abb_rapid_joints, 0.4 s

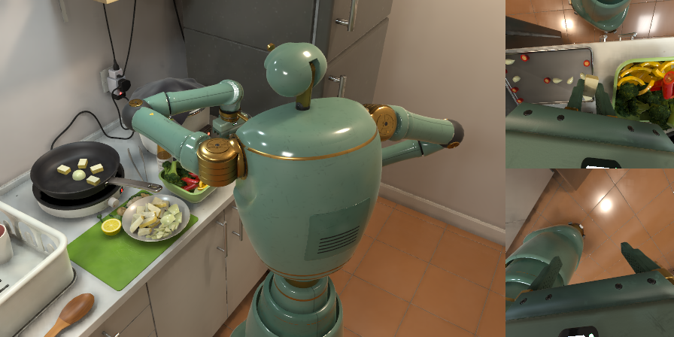R joints -16 74 -37 136 50 -77 85, 182 -321 711, 0 0 -100, 0 -100 0, 110. L joints 102 31 -89 124 129 -110 -36, 375 87 975, 0 -1 -100, -26 97 -1, 22. Torso joints 287. Base. Camera -798 551 1869, 71 -33 -61, -41 -91 1
T_ROB_R: MoveAbsJ [-16.2,74.2,-36.9,136.1,50.2,-76.6,84.6], vmax, fine, tool0;
T_ROB_R: g_MoveTo 110.0;
T_ROB_L: MoveAbsJ [101.5,31.1,-88.7,124.1,128.5,-110.3,-36.5], vmax, fine, tool0;
T_ROB_L: g_MoveTo 21.6;
Set_torso [287.4];
Set_base [0.0,0.0,0.0];

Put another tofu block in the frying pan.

T_ROB_R: MoveAbsJ [-16.2,74.2,-36.9,136.2,50.3,-76.7,84.6], vmax, fine, tool0;
T_ROB_L: MoveAbsJ [110.5,48.8,-89.4,129.2,138.8,-113.1,-32.6], vmax, fine, tool0;
T_ROB_L: g_MoveTo 21.1;
Set_base [0.0,0.1,0.0];
